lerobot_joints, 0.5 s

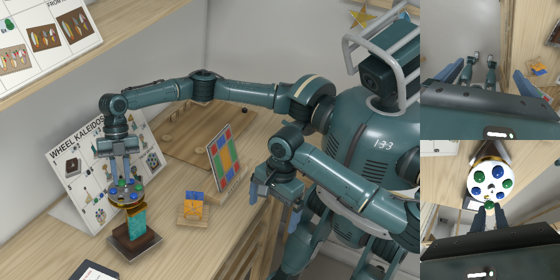R joints 89 59 -81 57 109 -86 116, 566 -436 255, 20 39 -90, -88 47 1, 21. L joints 103 8 -81 87 -77 102 -99, 415 -31 338, 0 0 -100, 0 -100 0, 110. Torso joints 453. Base. Camera 1119 415 1145, -58 -55 -60, -72 69 6
{"right_j1.pos": 89.3, "right_j2.pos": 58.8, "right_j3.pos": -81.1, "right_j4.pos": 56.6, "right_j5.pos": 108.5, "right_j6.pos": -85.7, "right_j7.pos": 116.0, "right_grip.pos": 19, "left_j1.pos": 103.1, "left_j2.pos": 8.5, "left_j3.pos": -80.7, "left_j4.pos": 87.3, "left_j5.pos": -77.4, "left_j6.pos": 101.6, "left_j7.pos": -98.9, "left_grip.pos": 100, "t1.pos": 453.5, "forward.pos": 0.0, "left.pos": 0.0, "turn_left.pos": 0.0}

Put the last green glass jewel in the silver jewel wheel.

{"right_j1.pos": 88.9, "right_j2.pos": 58.0, "right_j3.pos": -81.7, "right_j4.pos": 55.3, "right_j5.pos": 108.6, "right_j6.pos": -84.3, "right_j7.pos": 115.6, "right_grip.pos": 13, "left_j1.pos": 103.1, "left_j2.pos": 8.5, "left_j3.pos": -80.7, "left_j4.pos": 87.3, "left_j5.pos": -77.4, "left_j6.pos": 101.6, "left_j7.pos": -98.9, "left_grip.pos": 100, "t1.pos": 453.8, "forward.pos": 0.0, "left.pos": 0.0, "turn_left.pos": 0.0}
